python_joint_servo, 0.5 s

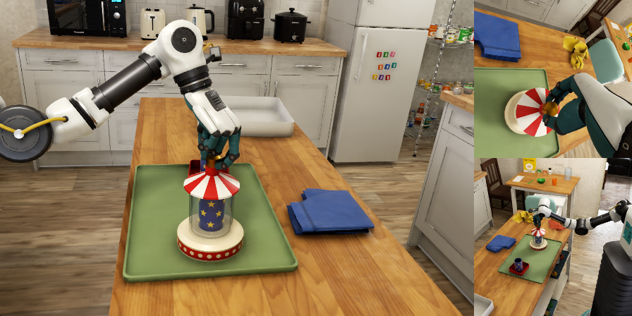R joints 41 27 79 -1 -105 53, 522 -488 203, -6 16 -99, 37 -91 -17, 21, tips 15 28 124, 24 63 126, 7 65 125, -9 41 57, -21 41 52. Torso joints 416. Base. Camera 83 -1068 535, 59 69 -41, 77 -63 6
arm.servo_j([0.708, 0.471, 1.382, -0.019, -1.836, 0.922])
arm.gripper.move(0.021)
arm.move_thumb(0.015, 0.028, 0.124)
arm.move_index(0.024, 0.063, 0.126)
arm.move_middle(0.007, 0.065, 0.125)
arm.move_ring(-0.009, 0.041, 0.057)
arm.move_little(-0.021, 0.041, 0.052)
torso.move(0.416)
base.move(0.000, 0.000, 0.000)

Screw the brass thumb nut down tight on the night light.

arm.servo_j([0.661, 0.535, 1.454, 0.151, -1.767, 0.674])
arm.gripper.move(0.030)
arm.move_thumb(0.015, 0.024, 0.124)
arm.move_index(0.024, 0.067, 0.126)
arm.move_middle(0.007, 0.069, 0.125)
arm.move_ring(-0.009, 0.040, 0.058)
arm.move_little(-0.021, 0.040, 0.053)
